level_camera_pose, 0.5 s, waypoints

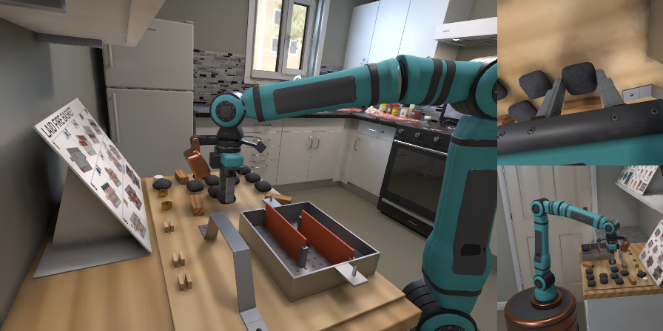R -39 300 642, 0 100 0, 36 0 -93, 47. Camera 355, 2 32 95, 100 -7 0
R490575410500600500536500407047

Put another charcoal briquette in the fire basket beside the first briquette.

R514558396505599489538488408045
